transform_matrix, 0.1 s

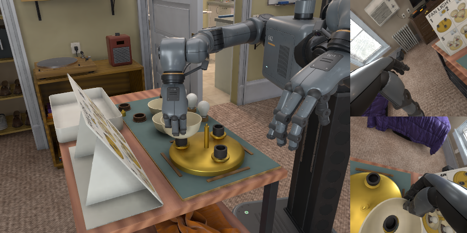R 524 247 130, -7 -31 -95, 20 93 -32, 0, tips 17 40 123, 24 54 125, 6 53 124, -13 42 57. L 352 571 277, 0 0 -100, -94 -35 1, 96, tips 17 13 122, 29 -106 123, 6 -107 125, -18 -107 121. Camera 630 1012 518, -11 -90 -41, -99 13 -3
right matrix: -0.978 0.195 -0.070 0.524 0.208 0.926 -0.314 0.247 0.004 -0.322 -0.947 0.130; gripper: 0.000; thumb: 0.017 0.040 0.123; index: 0.024 0.054 0.125; middle: 0.006 0.053 0.124; ring: -0.013 0.042 0.057
left matrix: 0.353 -0.936 -0.004 0.352 -0.936 -0.353 -0.004 0.571 0.002 0.005 -1.000 0.277; gripper: 0.096; thumb: 0.017 0.013 0.122; index: 0.029 -0.106 0.123; middle: 0.006 -0.107 0.125; ring: -0.018 -0.107 0.121

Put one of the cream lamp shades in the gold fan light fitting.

right matrix: -0.978 0.193 -0.076 0.526 0.208 0.918 -0.339 0.250 0.004 -0.347 -0.938 0.122; thumb: 0.021 0.064 0.112; index: 0.023 0.040 0.119; middle: 0.006 0.042 0.119; ring: -0.013 0.041 0.057
left matrix: 0.353 -0.936 -0.004 0.352 -0.936 -0.353 -0.004 0.572 0.002 0.005 -1.000 0.277
